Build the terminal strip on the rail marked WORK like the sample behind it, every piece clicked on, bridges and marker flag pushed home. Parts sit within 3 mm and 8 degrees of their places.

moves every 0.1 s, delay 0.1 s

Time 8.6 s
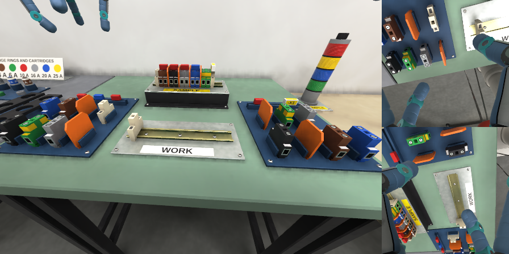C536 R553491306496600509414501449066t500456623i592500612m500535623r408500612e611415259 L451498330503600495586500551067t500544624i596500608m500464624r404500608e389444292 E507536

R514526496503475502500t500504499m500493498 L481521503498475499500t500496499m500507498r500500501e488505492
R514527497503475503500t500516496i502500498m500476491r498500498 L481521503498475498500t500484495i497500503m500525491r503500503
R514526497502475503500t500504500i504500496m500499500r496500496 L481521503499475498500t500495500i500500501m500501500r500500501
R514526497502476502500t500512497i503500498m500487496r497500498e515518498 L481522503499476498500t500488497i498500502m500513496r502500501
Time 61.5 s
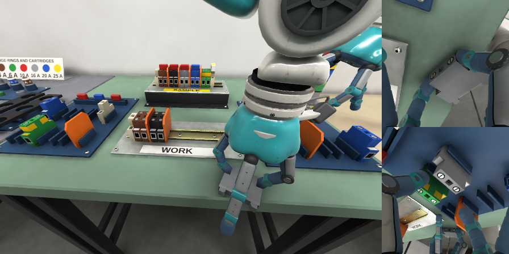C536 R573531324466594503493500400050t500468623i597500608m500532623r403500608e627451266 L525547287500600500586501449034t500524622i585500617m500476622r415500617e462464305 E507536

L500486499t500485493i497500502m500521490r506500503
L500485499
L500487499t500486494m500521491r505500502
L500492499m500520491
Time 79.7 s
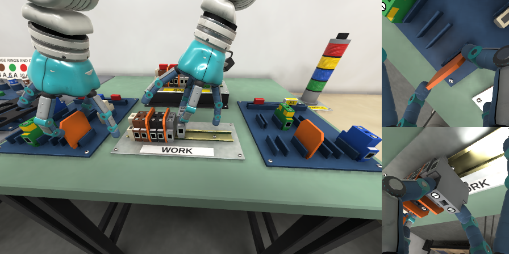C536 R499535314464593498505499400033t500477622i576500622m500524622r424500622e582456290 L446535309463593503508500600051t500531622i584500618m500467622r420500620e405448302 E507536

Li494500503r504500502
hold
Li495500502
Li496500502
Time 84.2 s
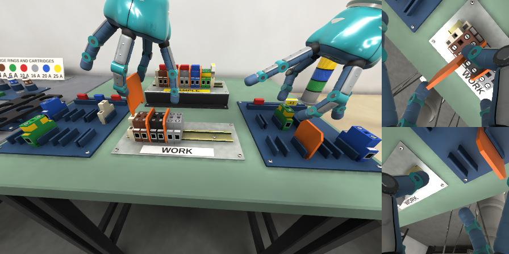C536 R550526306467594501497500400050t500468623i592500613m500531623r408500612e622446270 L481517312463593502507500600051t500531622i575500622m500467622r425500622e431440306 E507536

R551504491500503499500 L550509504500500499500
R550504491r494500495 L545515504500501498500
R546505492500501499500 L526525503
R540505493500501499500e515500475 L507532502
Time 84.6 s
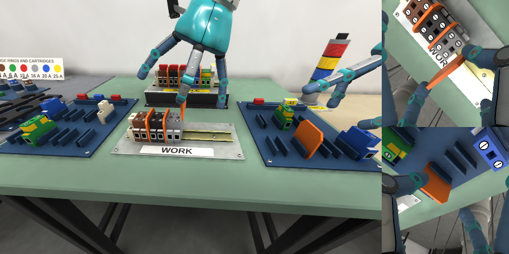C536 R572528302468595502494500400050t500468623i591500613m500531623r407500612e635447255 L502522314465594502507500600051t500531622i575500622m500467622r425500622e451447306 E507536

R528505495500501499500r498500498 L498527501
R516504497 L497517501
R507503498 L498507499
L499501499
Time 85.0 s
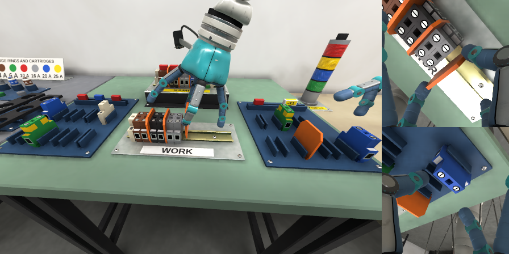C536 R583531301469595502493500400050t500468623i591500613m500531623r404500609e640448247 L502533314465594502507500600051t500531622i575500622m500467622r425500622e454454307 E507536

hold
hold
R500504500 L496501500501499501500
R500509500 L493503500
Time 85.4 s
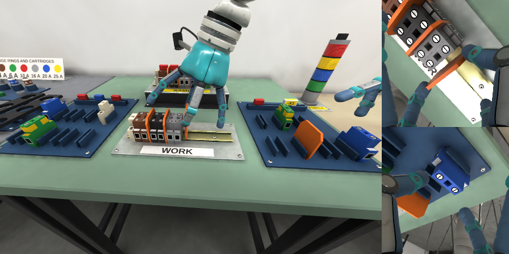C536 R583532301469595502493500400050t500468623i591500613m500531623r404500608e640448247 L501533315465594503507500600051t500531622i575500622m500467622r425500622e454455307 E507536

R500512500 L495505500
R500511500t500504500i505500495m500496500 L498507500
R500508500t500508500m500492500 L499508499
R500505500t500509497i504500496m500486496r502500502 L500508499
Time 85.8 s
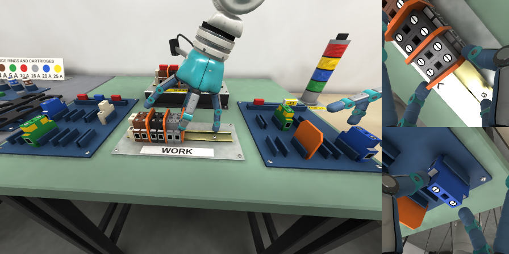C536 R584537301469595502493500400047t500470623i591500613m500530623r404500608e639450248 L499537315464593503506499600051t500531622i575500622m500467622r425500622e453456307 E507536

R500502499t500502500i505500496m500498500r499500500 L500510499
Rt500503499m500495499 L499513499
Rt500518493i502500498m500476489r502500501
R500499501t500531482i498500502m500460472r504500504
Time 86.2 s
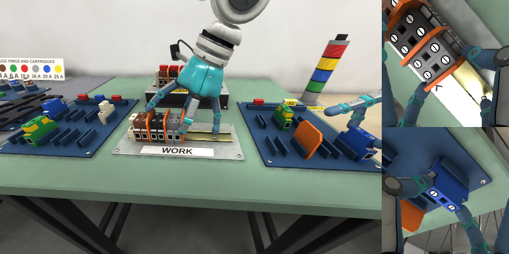C536 R584538301469595503493500400037t500474622i595500610m500525622r404500609e639451249 L500539315464593503506499600051t500531622i575500622m500467622r425500622e454458308 E507536

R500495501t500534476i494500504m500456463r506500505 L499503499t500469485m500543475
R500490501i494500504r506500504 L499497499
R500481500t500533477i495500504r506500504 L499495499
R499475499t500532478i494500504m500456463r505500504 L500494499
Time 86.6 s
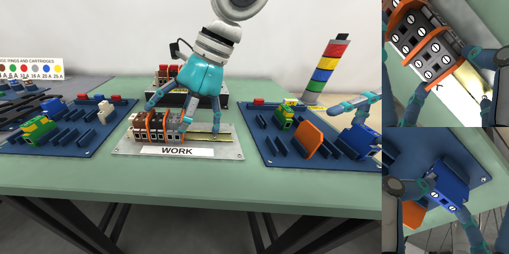C536 R584536301469595502493500400033t500478621i588500615m500524622r412500615e639450248 L499538315464593503506499600051t500531622i575500622m500467622r425500622e454457307 E507536

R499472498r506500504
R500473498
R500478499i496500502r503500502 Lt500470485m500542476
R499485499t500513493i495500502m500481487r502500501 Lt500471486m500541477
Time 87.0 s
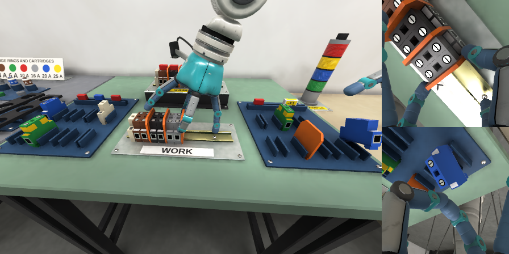C536 R584524301469595503493500400000t500495612i583500618m500502611r417500619e640446245 L499537315464593503506499600051t500531622i575500622m500467622r425500622e453457307 E507536

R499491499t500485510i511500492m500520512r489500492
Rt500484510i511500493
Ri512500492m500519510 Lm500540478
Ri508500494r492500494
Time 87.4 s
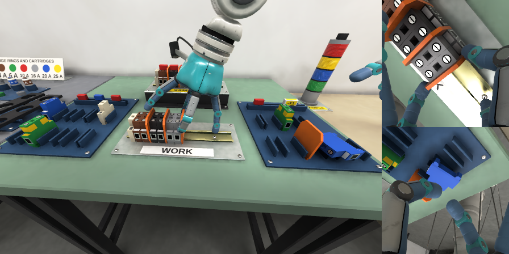C536 R583522301469595502493500400019t500483622i590500614m500515620r410500613e640445244 L499537315464593503506499600051t500531622i575500622m500467622r425500622e453457307 E507536

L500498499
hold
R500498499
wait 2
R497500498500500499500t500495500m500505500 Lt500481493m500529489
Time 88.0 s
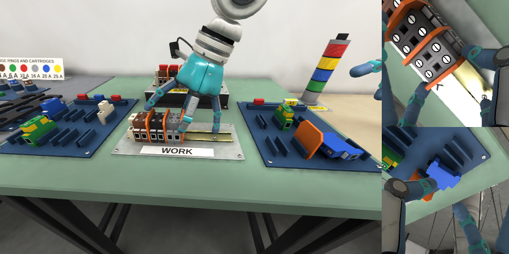C536 R583522301469595502493500400029t500479623i596500609m500521623r405500610e640445244 L499537315464593503506499600051t500531622i575500622m500467622r425500622e453457307 E507536

R493502498500499498500t500489500m500511500 Lt500495499m500507499
R488506498500496495500t500490500 Lt500501500m500499500
R484508497500495493500 L500497499t500502500m500498500
R480510497500493491500 L499492499t500503500m500497500
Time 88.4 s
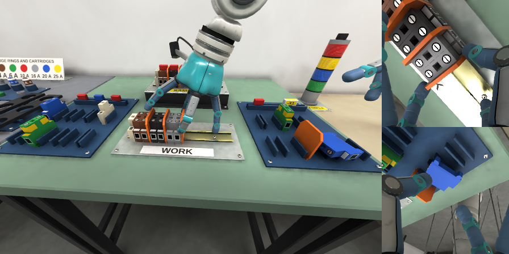C536 R581523301473596501495500400045t500470623i596500609m500528623r405500610e639445247 L500537315464593503506499600054t500533623i575500622m500465623r425500622e453457307 E507536

R479511496500492489500 L497485499t500505500i503500499m500496500r497500499
R479512496500492487500 L488479501t500506500i511500494m500496500r489500494
R479513497501492488500 L477475504500500499500i514500492r488500493
R481513497501493490500 L465478507i514500491r489500493
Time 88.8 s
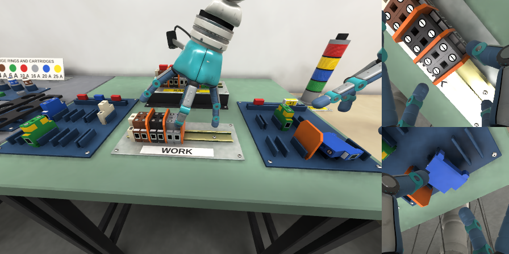C536 R572529299488599499507500400050t500468623i596500609m500532623r405500610e631445259 L497532315464593503506499600063t500538623i579500621m500462623r421500621e450453307 E507536

R485512497501495493500 L457484509500500499500t500496501i513500490m500504500r487500490
R491509498500498496500 L454489510499500498500i508500493m500505500
R496506498500499498500 L453492510499500498500m500505500
L452494510500500498500t500495500m500505500
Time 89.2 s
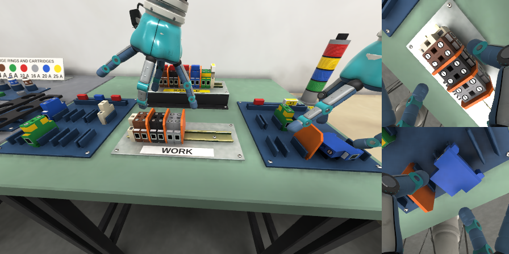C536 R566534299500600499514499401050t500468623i596500609m500532623r405500610e624446268 L480525319467594503506499600061t500537623i594500610m500463623r407500611e432446308 E507536

L452495510500500498500t500495499i501500500m500506499r499500499
R499499499 L453497510500500498500t500484495i498500502m500521493r501500501
R499499499 L452498510500501498500t500496499i500500501m500506499r499500500
L452499510499501498500t500502501m500497501
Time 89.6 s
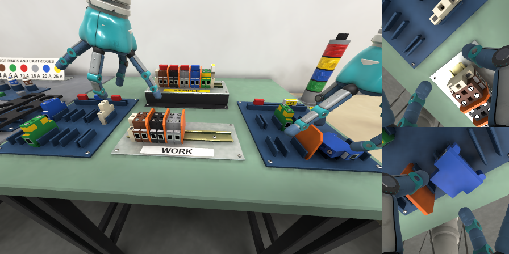C536 R566535299500600500515500401050t500468623i596500609m500532623r405500610e623447269 L460523324470595503506499600045t500530622i596500609m500471622r405500609e412444304 E507536

L453500510500500498500i501500499e463498482
L453501510500500498500e467498481
Re499497500 L453502510i502500498
L452504510500500499500
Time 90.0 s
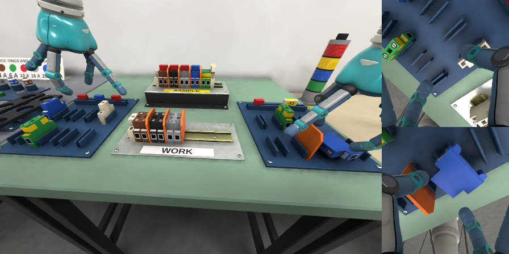C536 R566535299500600500515500401050t500468623i596500609m500532623r405500610e623447269 L439524329473596502507500600048t500531623i594500610m500469623r403500608e395443296 E507536

L453505510500500498500
L458506509
L465507508
L476508505
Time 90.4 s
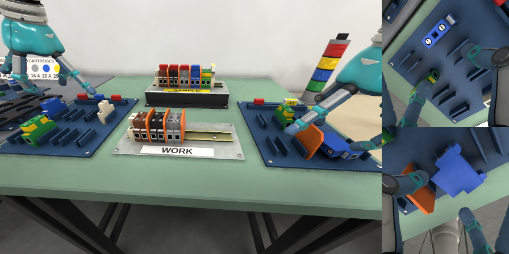C536 R566535299500600500515500401050t500468623i596500609m500532623r405500610e623446269 L419526333475597502507500600050t500531623i594500610m500468623r404500608e383445288 E507536

L486507502
L494504500
hold
hold
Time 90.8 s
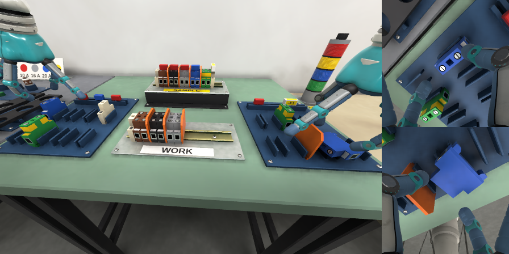C536 R566535299500600500515500401050t500468623i596500609m500532623r405500610e623446269 L412530335475597502507500600050t500531623i595500610m500468623r404500608e380447286 E507536

R501505499 L501504500
R501511499 L502510500
R500513499 L502512500
R500512499 L501512499t500496500i502500498m500503500
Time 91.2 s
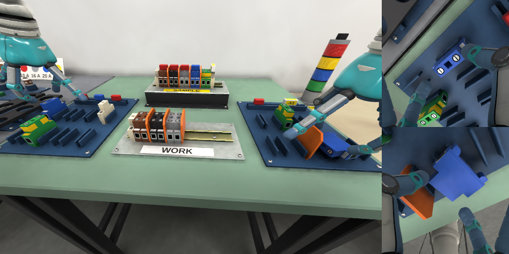C536 R566538298500600500515500401050t500468623i596500609m500532623r405500610e623448269 L412532335475597502507500600050t500531623i595500610m500468623r404500608e381448287 E507536

R500509499 L500509499t500495500m500510500
R500505499 L500505499t500495500
R500502500 L500502499t500495500m500504500
Lt500495500m500501500
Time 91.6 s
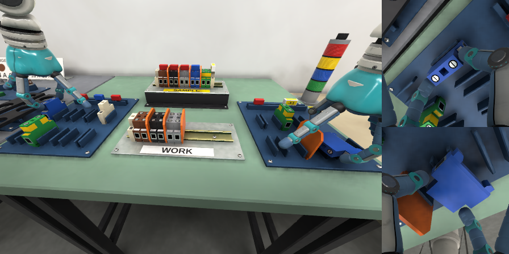C536 R566542298500600500515500401050t500468623i596500609m500532623r405500610e622450271 L413537335475597502507500600039t500527623i594500610m500475623r404500608e382451288 E507536

L500499499500500499500t500486494i501500499m500519491r501500501
Rt500505500m500495500 Lt500475486i498500501m500536477r504500503
Rt500506500m500494500 Lt500470479i496500503m500543466r506500505
Lt500472482i495500504m500541469
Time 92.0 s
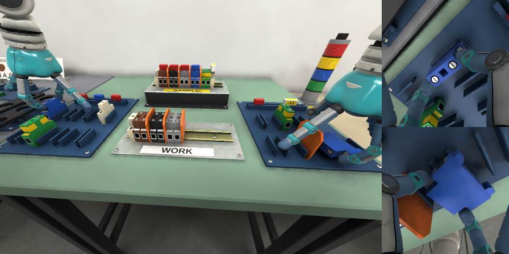C536 R566543299500600500515500401049t500469623i596500609m500531623r405500610e622451271 L413537335476597502507500600034t500523623i593500611m500476622r405500609e381451288 E507536

Rt500504499m500494499r499500499 Li496500503m500541470r505500504
Rt500514495i498500502m500481492r501500501 Li497500502m500542469r505500504
Rt500504499i499500500m500495498r499500499 Lt500472482m500543467r506500504
Rt500508497i498500501m500489496r501500500 Lr506500504
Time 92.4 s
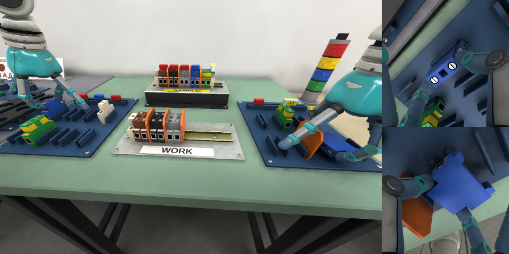C536 R566543298500600500515500401036t500475623i596500609m500525623r405500610e622451271 L413537335476597502507500600033t500522622i586500617m500476622r411500614e381451288 E507536

Rt500512495i496500503m500482493r503500503
Ri495500504r505500504 Li502500499r505500503
Ri496500503m500483493r505500504
Rt500511496i497500502m500484494r505500504
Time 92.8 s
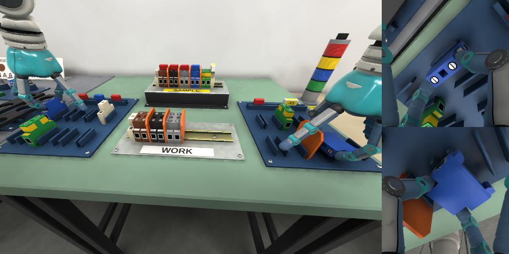C536 R566543298500600500515500401035t500476623i589500615m500524623r409500613e622451271 L413537335476597502507500600033t500523622i583500619m500476622r417500618e381451288 E507536

Rt500510496m500486494r505500503 L500494499m500542468r503500501
R500498499t500509497i499500500m500487495 L500489499
R500495499m500488495r502500501 L500481499
R500491499t500508497r504500502 L500475499r504500502e499487495
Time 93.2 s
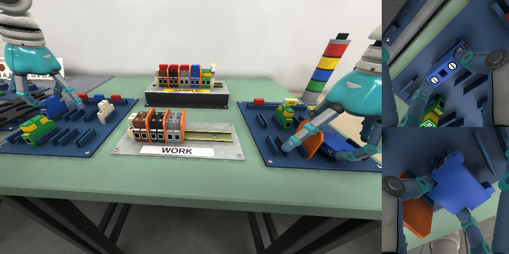C536 R566543298500600500515500401035t500476623i583500619m500524623r415500617e622451271 L413535335476597502507500600033t500522622i585500618m500476622r421500620e381450288 E507536

R500484499m500489496r505500503 L500472500
R500479499t500508497m500490496r505500503 L500473499
R499478499t500507497r505500502 L499478499
R499479499m500491497r503500501 L499484499
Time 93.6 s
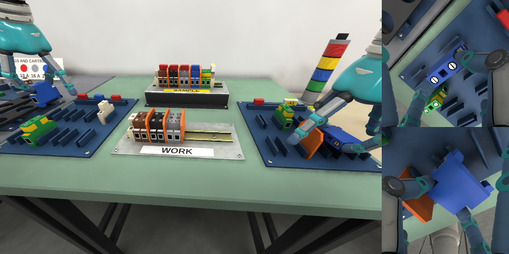C536 R566537298500600500515500401035t500475623i581500620m500524623r419500620e623447269 L413524335476597502507500600033t500522622i585500618m500476622r424500622e380445285 E507536

R500483499r502500501 L500491499
R500487499t500508497m500489496r502500501
Rt500509497m500487495
R500497499r502500501
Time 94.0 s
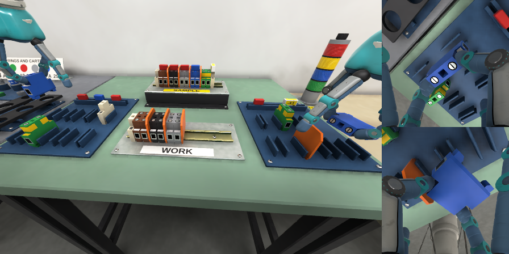C536 R566530298500600500515500401036t500476623i581500620m500524623r423500621e624444267 L412520335476597502507500600033t500522622i585500618m500476622r425500622e380443284 E507536

hold
Rt500508497m500488495
R499498499t500507497m500489496
R494497499m500490496
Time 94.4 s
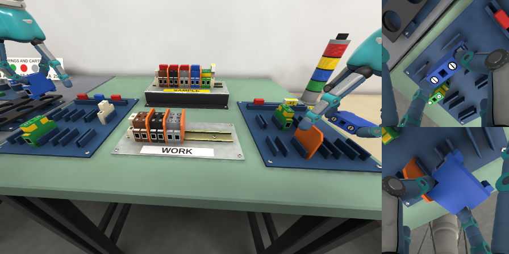C536 R566530298500600500515500401035t500476623i581500620m500524623r424500622e624444267 L412521335476597502507500600033t500522622i585500618m500476622r425500622e380443284 E507536

R486496498501501500500e491495507
R473497495501502500500m500489496e481495515
R461498493500503500500t500509497m500488495
R453501493500504500500m500487495
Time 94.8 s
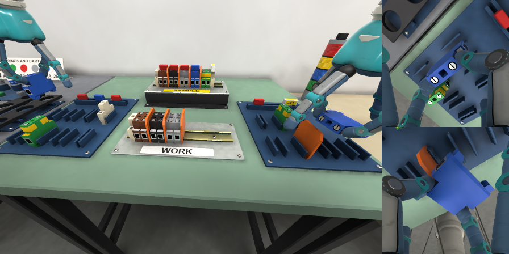C536 R558529297500600500513500401035t500476623i581500620m500524623r425500622e619442270 L412521335476597502507500600033t500522622i585500618m500476622r425500622e380443284 E507536

R450503493500505500500
R449504492500506501500
R449506492500506501500
R450507492500506500500t500508497m500488496e453505519
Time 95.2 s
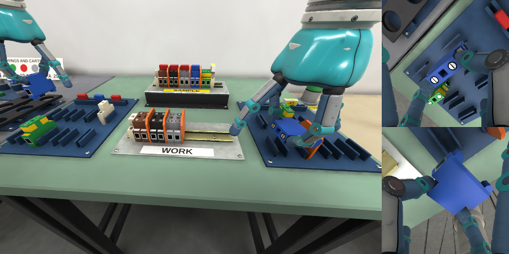C536 R536531294500600500505500400035t500476623i581500620m500524623r425500622e603444282 L412521335476597502507500600033t500522622i585500618m500476622r425500622e380443284 E507536

R450508492500506500500
R451511492500505500500m500489496 Lt500472483m500543467
R453513492500505501500t500507497m500490496
R458515493500504501500
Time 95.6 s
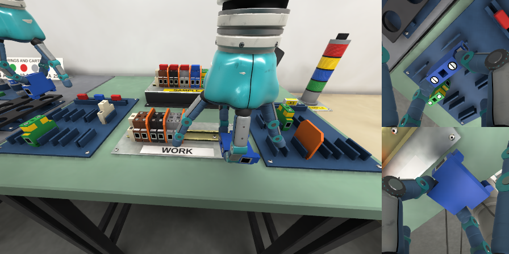C536 R514536291500600500497500400035t500476623i581500620m500524623r425500622e582448289 L412520335476597502507500600033t500523622i585500618m500476622r425500622e380443284 E507536

R465517494501503500500m500491497
R478515496m500490496
R490512498t500508497m500488496
R497510500m500487495
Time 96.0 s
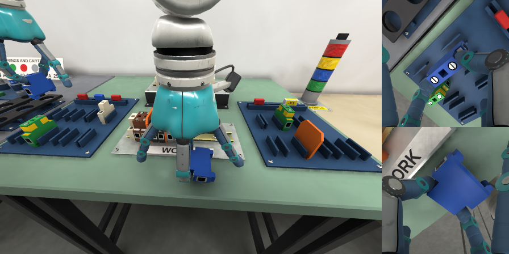C536 R502543289500600500493500400035t500476623i581500620m500525623r424500622e567455291 L412520335476597502507500600033t500523622i585500618m500476622r425500622e380443284 E507536

R499510499t500509497
R500507499
R501504499t500506498i503500498m500491497
R501502500t500502499i501500499m500497499
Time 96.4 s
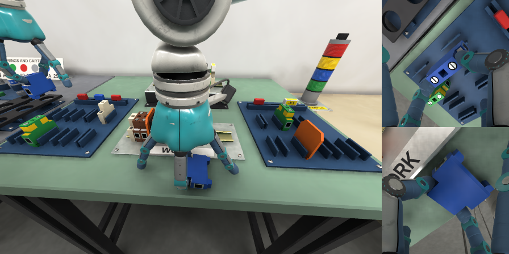C536 R501547289500600500493500400035t500476623i581500620m500524623r424500622e565458291 L412520335476597502507500600033t500523622i585500618m500476622r425500622e380443284 E507536

Rt500499500i501500500m500501500
hold
Lt500473484m500542468
R500496499
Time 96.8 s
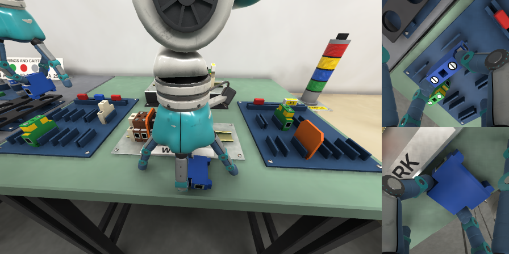C536 R501548289500600500493500400039t500474623i580500620m500526623r425500622e565459291 L412520335476597502507500600033t500523622i585500618m500476622r425500622e380443284 E507536

R501494499i503500498r496500498
R502492499
R503491499i502500499
R505490498i500500501
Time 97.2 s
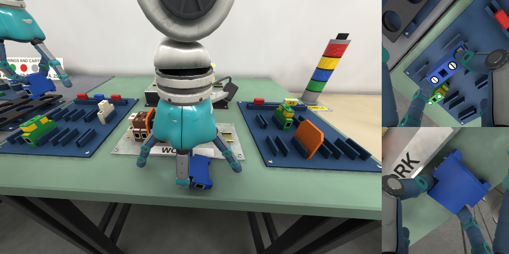C536 R502546289500600501493501400039t500474623i583500619m500526623r422500621e566457291 L412520335476597502507500600033t500523622i585500618m500476622r425500622e380443284 E507536

R506490498i499500500
R507491499i501500500
R508492499t500501499i499500501
R508492498m500498499
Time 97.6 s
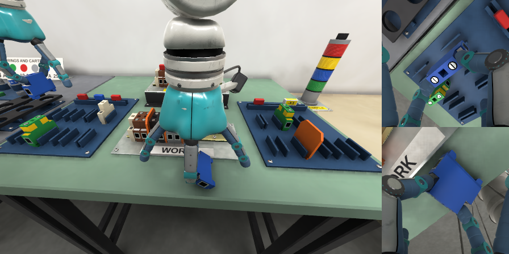C536 R505542289500600500493501400039t500474623i583500619m500526623r421500620e569455291 L412520335476597502507500600033t500523622i585500618m500476622r425500622e380443284 E507536

R508493499i499500501
R509495498i501500499
R510496498500500501500
R511497499500500505500m500499500
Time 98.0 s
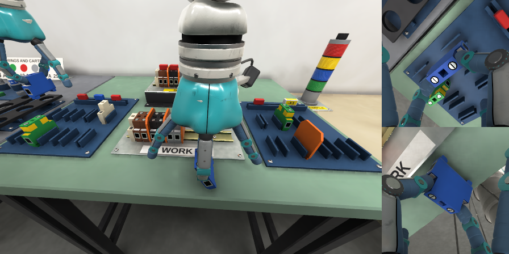C536 R508540288500600501493501400038t500474623i582500620m500526623r421500620e573452291 L412520335476597502507500600033t500523622i585500618m500476622r425500622e380443284 E507536

R512499499500500509500
R513500498501500512500
R513500498501500513500t500502500e534502494
R511500499501500512500e530503494
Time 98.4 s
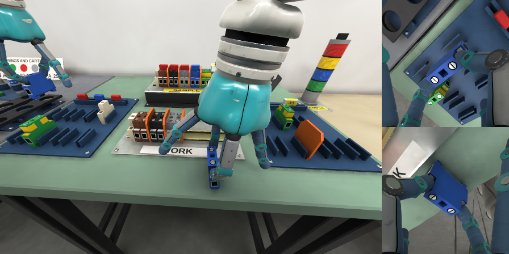C536 R513540288485599501493500400038t500474622i579500621m500526623r421500620e584453290 L412520335476597502507500600033t500523622i585500618m500476622r425500622e380443284 E507536

R509499499501500509500e527505494
R507499499501500505500
R504500498t500501500m500498500
L500497500
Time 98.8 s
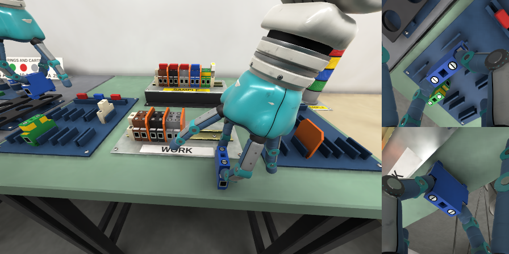C536 R517540288474597502493500400038t500475623i579500621m500526623r421500620e595454287 L412520335476597502507500600033t500523622i585500618m500476622r425500622e380443284 E507536

hold
Rm500498499
hold
Rt500506498i515500489m500490497r483500489
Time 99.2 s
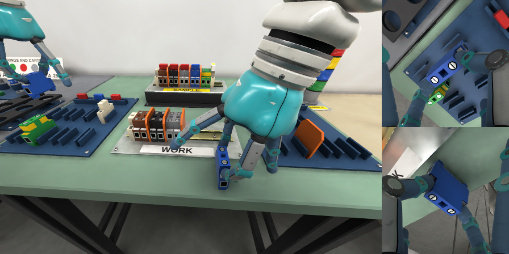C536 R517540288474597502493500400038t500475623i579500621m500526623r421500620e595454287 L413520335476597502507500600033t500523622i585500618m500476622r425500622e380443284 E507536

R500498499t500519491m500473486r487500492
Rt500530482i511500493m500459471r494500496
Rt500533478i502500498m500457465r504500503
Rt500531479i498500501m500458467
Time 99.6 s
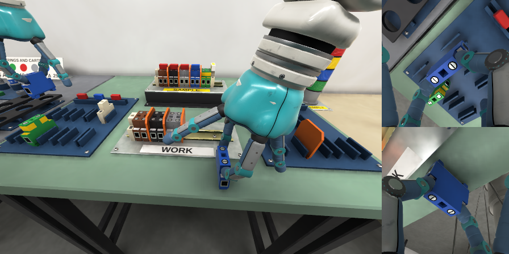C536 R517540288475597502493500400033t500477622i590500614m500523622r410500614e595454287 L413520335476597502507500600033t500523622i585500618m500476622r425500622e380443284 E507536

Rt500530480i495500503m500459468r506500504
R500497499t500529481i494500504m500459469r505500503
R500492499i494500504
R499486501t500530481i494500503m500458468r504500502
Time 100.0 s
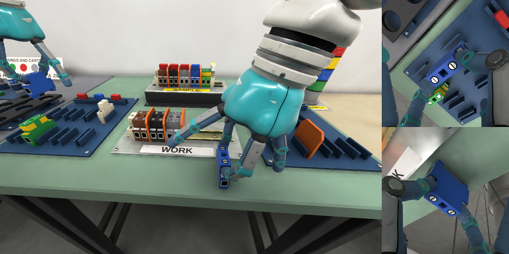C536 R517539288475597502493500400033t500477622i585500617m500524622r417500618e595454287 L413520335476597502507500600033t500523622i585500618m500476622r425500622e380443284 E507536

R494483512500500501500i495500503r504500502
R489483524
R484487534500500501500i495500502r504500502
R481493540501500502500i497500501r504500502
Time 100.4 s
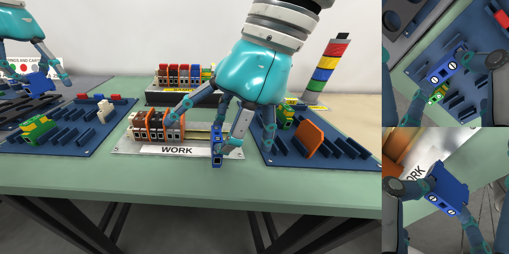C536 R513533295474596502493500400033t500477622i580500620m500524622r420500620e595451287 L413520335476597502507500600033t500523622i585500618m500476622r425500622e380443284 E507536

R482499539
R485502533501501501500t500529481i499500501
R489504523
R494505513
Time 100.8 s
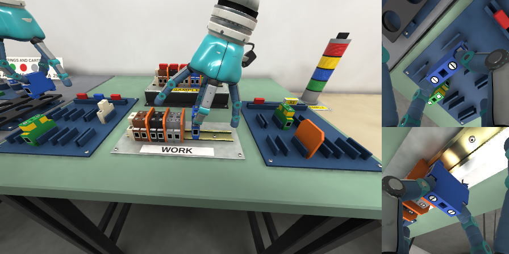C536 R506533311472596503492501400033t500477622i577500621m500524622r423500622e588455289 L413520335476597502507500600033t500523622i585500618m500476622r425500622e380443284 E507536

hold
R500500500
hold
hold
R495501499499499502500
